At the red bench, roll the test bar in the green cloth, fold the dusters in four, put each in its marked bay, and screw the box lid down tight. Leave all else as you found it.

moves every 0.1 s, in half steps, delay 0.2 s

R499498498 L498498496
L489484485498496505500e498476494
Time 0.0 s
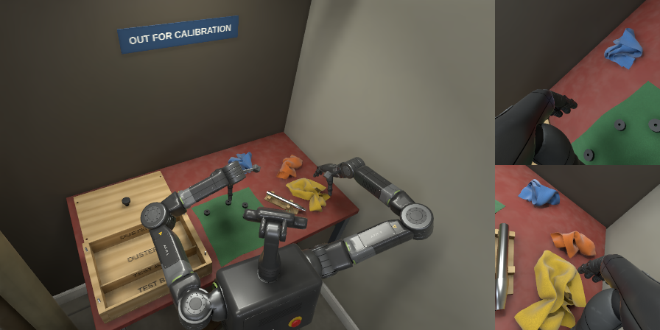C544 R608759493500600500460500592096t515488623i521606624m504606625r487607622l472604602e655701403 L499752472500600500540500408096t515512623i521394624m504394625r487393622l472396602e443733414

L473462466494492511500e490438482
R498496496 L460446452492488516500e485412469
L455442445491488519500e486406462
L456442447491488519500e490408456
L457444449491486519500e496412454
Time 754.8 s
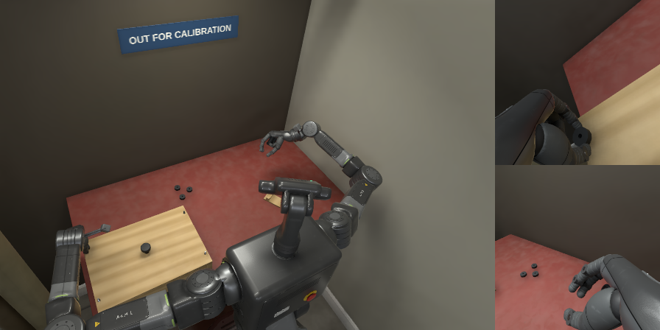C544 R541735515449576460430491571022t515528625i524566625m506566626r490541566l479539560e635719463 L377768405500600500552500415011t515472624i515435625m506456563r490459557l478459552e416711311

Li502511497r499499499
Lt501490497r500498499
hold
Lr500499500
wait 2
Lt501491498i501509498m500500501r500500501l500500501
Lt500502500i500498500m500500502
Lt500505500i500495500m500500503r500501502l500501502
Lr500501502
Lt501503500i499498500m500500502r500501502l501501502
Lt502501500m500500502r500500502
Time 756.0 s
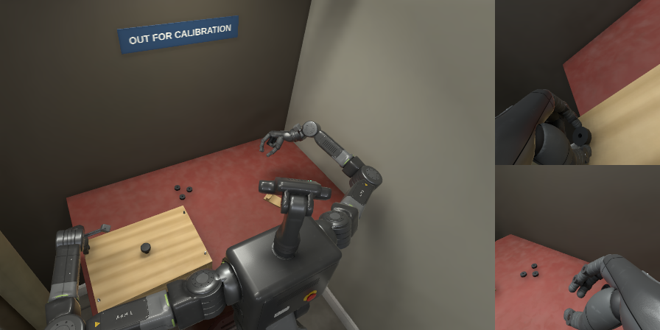C544 R541735515449576460430491571022t515528625i524566625m506566626r490541566l479539560e635719463 L377768405500600500553500415016t515475624i516431625m506455565r490457558l478459553e416711311

Li499500500
Lt501496499i500504499m500500502l500500501
Lt500489498i501511498r500500501l500500501
Lt500484497i502516497
Lt497486497i502515497m500500501
Lr500500501
Lt497487497i503514496l500500501
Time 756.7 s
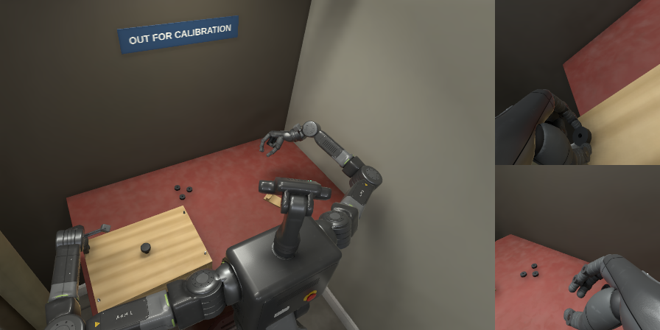C544 R541735515449576460430491571022t515528625i524566625m506566626r490541566l479539560e635719463 L377768405500600500553500415012t516472623i515434625m506456568r490458560l478459555e416711311

Lt497486497i505514496
Lt496485497i506515496m500500501
Lt496484497i505515496
Lt497483497i503516496
Lt499482497i501516496
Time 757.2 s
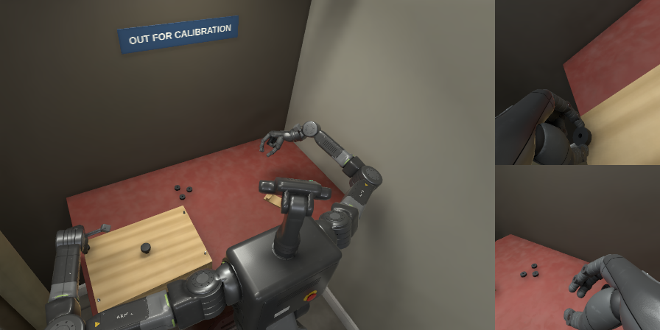C544 R541735515449576460430491571022t515528625i524566625m506566626r490541566l479539560e635719463 L377767405500600500553500415010t510471624i521435626m506456569r490458561l478459556e416711311

Li499516495
Lt497496500i503503500
Lt496500500i504500500
Lt495501500i504498500
Lt498503499i500496499
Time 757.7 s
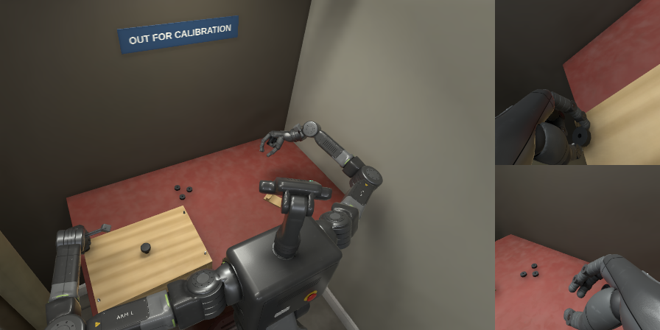C544 R541735515449576460430491571022t515528625i524566625m506566626r490541566l479539560e635719463 L377767405500600500553500415004t501467624i530440626m506456569r490458561l478459556e416711311

L500500500t506507500i494493500
Lt514508500i487492500
Lt517507500i485494500
L502498499t512501499i489499499
Lt506493499i496507499
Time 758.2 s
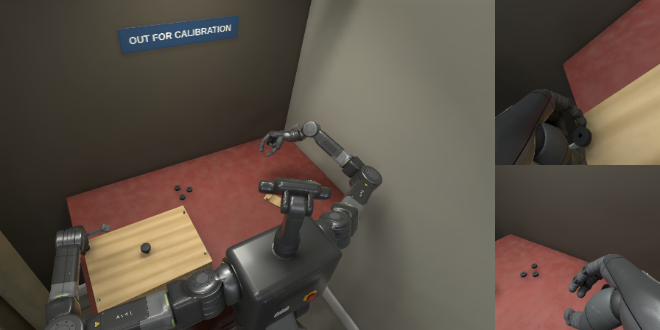C544 R541735515449576460430491571022t515528625i524566625m506566626r490541566l479539560e635719463 L376768405500600500553500415015t508474624i522432626m506456569r490458561l478459556e416712311

Lt502487498i501514498
Lt501485497i502516497
Lt497487497
Li503514496
Lt496486496i504514496
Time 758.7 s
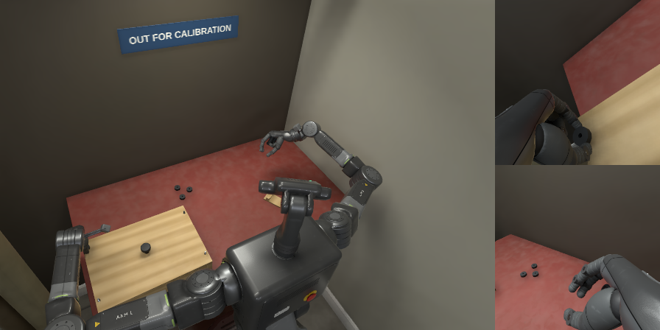C544 R541735515449576460430491571022t515528625i524566625m506566626r490541566l479539560e635719463 L376768405500600500553500415011t517471624i515434625m506456569r490458561l478459556e416711311

Lt496485496i504515495
Lt497484496i504515495
Lt498483497i504516496
Lt499483497i503516496
Lt501483497i501516496
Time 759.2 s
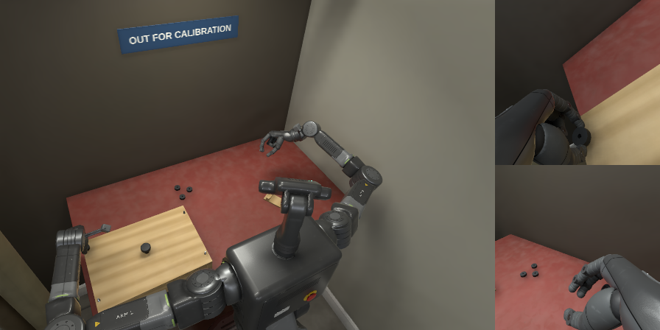C544 R541735515449576460430491571022t515528625i524566625m506566626r490541566l479539560e635719463 L377768405500600500553500415009t508470624i522436625m506456569r490458561l478459556e416712311

hold
Lt496499500i503501500
Lt495502500i504498500
Lt497504500i503496500
Lt503507500i497494500
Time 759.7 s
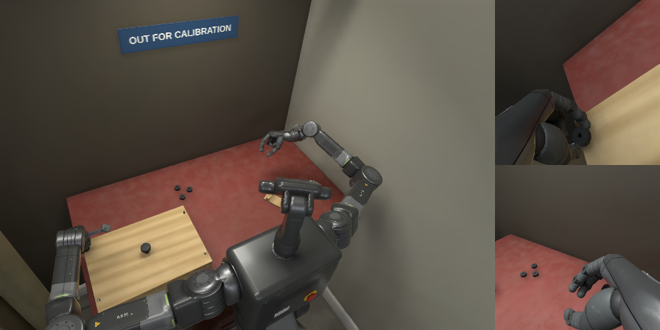C544 R541735515449576460430491571022t515528625i524566625m506566626r490541566l479539560e635719463 L377768405500600500553500415002t501466624i530441625m506456569r490458561l478459556e416711311

Lt511509500i490492500
Lt516508500i484493500
Lt514503500i487497500
Lt508496499i493504499
Lt503489498i499511498
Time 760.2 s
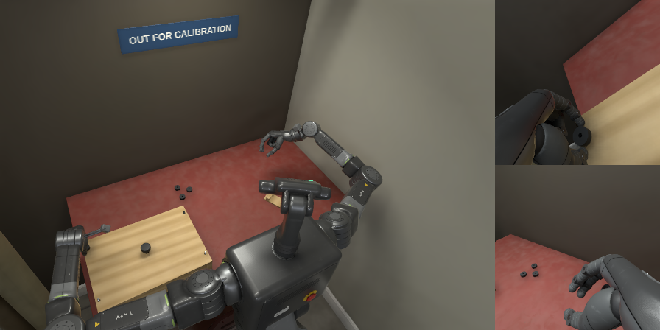C544 R541735515449576460430491571022t515528625i524566625m506566626r490541566l479539560e635719463 L376768405500600500553500415017t512475624i519431626m506456569r490458561l478459556e416711311

Lt501485497i502515497
Lt497487498i502514497
Lt497488497
Lt496487497i503514496
Li505514496
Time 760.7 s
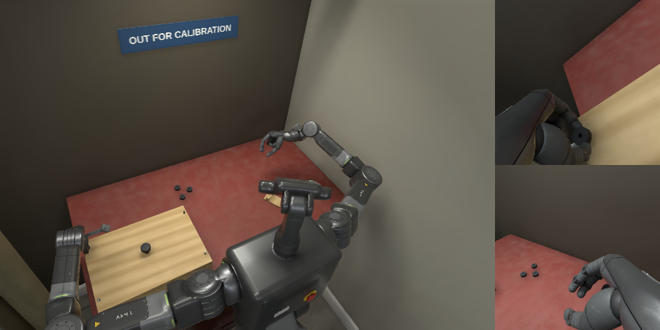C544 R541735515449576460430491571022t515528625i524566625m506566626r490541566l479539560e635719463 L377768405500600500553500415010t515471624i515435625m506456569r490458561l478459556e416711311

Lt496485497i505515496
Lt497484497i505515496
Lt498483497i503516496
Lt500483497i501516495
Lt502484497i499515495
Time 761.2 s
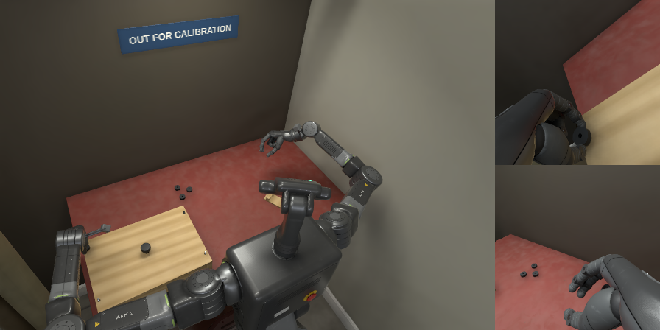C544 R541735515449576460430491571022t515528625i524566625m506566626r490541566l479539560e635719463 L377768405500600500553500415007t507469624i524437626m506456569r490458561l478459556e416711311

Lt497498500i503502500
Lt495501500i504499500
Lt495503500i503498500
Lt500505500i499495500
Lt508508500i492492500
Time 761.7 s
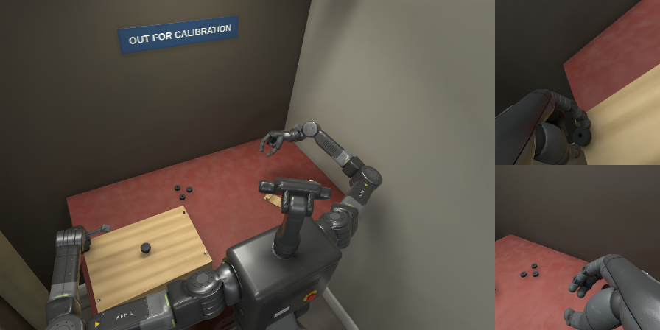C544 R541735515449576460430491571022t515528625i524566625m506566626r490541566l479539560e635719463 L376768405500600500553500415003t499466624i531440625m506456569r490458561l478459556e416711311

Lt515508500i486492500
Lt516506500i485495500
Lt511500499i491501499
Lt505492498i497509498
Lt501486497i501515497
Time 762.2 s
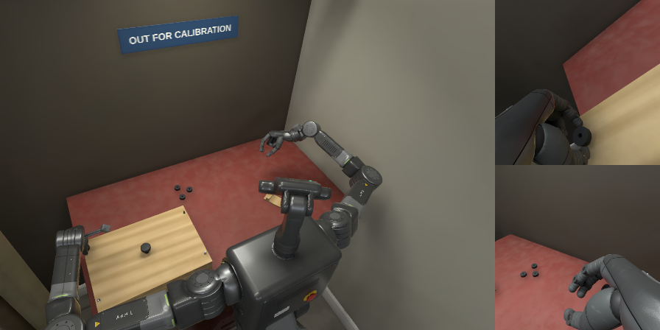C544 R541735515449576460430491571022t515528625i524566625m506566626r490541566l479539560e635719463 L376768405500600500553500415017t514475624i516430626m506456569r490458561l478459556e416711311

Lt497486497i502515497
hold
Lt497487497i503514496
Lt497486497i504514496
Lt496485497i505515496
